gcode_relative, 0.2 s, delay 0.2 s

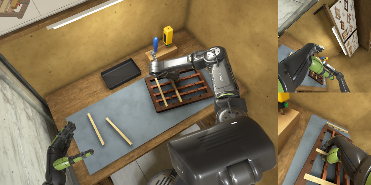R 424 -500 38, 12 -12 -99, -62 -78 2, 7, tips 15 35 124, 24 57 125, 6 57 125, -10 43 56, -22 42 51. L 387 107 479, -20 -98 8, -97 21 10, 96, tips 15 12 123, 21 -106 124, 4 -106 125, -13 -107 122, -28 -104 102. Base. Camera 95 140 1078, 35 -37 -86, -80 -60 -6

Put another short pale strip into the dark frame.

T1 G91 G1 X0.5 Y-0.4 Z-3.2 A0.0 B0.0 C0.0 S0.0
